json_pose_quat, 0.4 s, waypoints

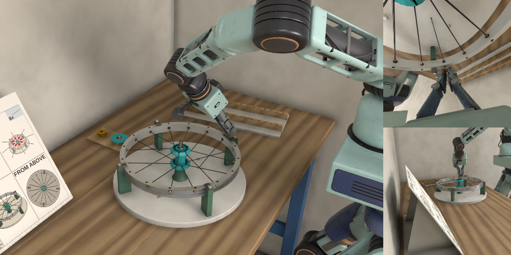R 417 -11 115, -23 -55 -80, 92 -38 0, 6. Base. Camera -19 967 752, 42 -75 -51, -86 -51 3
{"arm": {"position": [0.417, -0.011, 0.115], "rotation": [0.175, 0.789, 0.528, -0.261], "gripper": 0.006}, "base": [0.000, 0.000, 0.000]}

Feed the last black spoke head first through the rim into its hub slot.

{"arm": {"position": [0.418, -0.009, 0.116], "gripper": 0.020}}
